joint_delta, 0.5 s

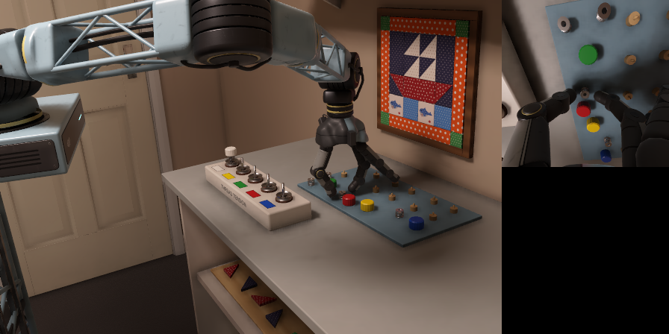R joints 39 81 70 97 -83 70 51, 753 55 39, 0 0 -100, 100 8 0, 31, tips 0 -28 176, 30 125 157, 0 26 178, -30 122 159. Torso joints 570. Base. Camera 351 -1066 541, 15 93 -35, 98 -19 -8

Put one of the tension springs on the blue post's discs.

R499503495499495495502499t500500500i500500500m500500500r500503498 B500500500
